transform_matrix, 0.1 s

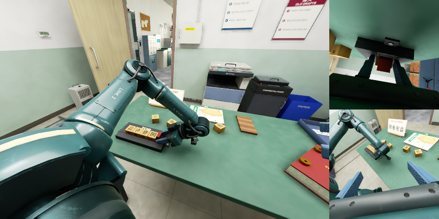R 399 -83 293, 14 88 -46, 97 -21 -12, 110. L 377 317 39, -27 76 -59, -94 -33 0, 45. Base. Camera 98 57 442, 65 55 -53, 65 -76 0
right matrix: 0.200 0.970 0.136 0.399 0.435 -0.212 0.875 -0.083 0.878 -0.115 -0.464 0.293; gripper: 0.110
left matrix: 0.198 -0.943 -0.267 0.377 -0.556 -0.332 0.762 0.317 -0.807 -0.003 -0.590 0.039; gripper: 0.045
base: 0.000 0.000 0.000

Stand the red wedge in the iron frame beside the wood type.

right matrix: 0.199 0.970 0.137 0.399 0.435 -0.212 0.875 -0.082 0.878 -0.115 -0.465 0.293
left matrix: 0.199 -0.942 -0.268 0.375 -0.561 -0.334 0.757 0.317 -0.803 0.000 -0.595 0.038; gripper: 0.046
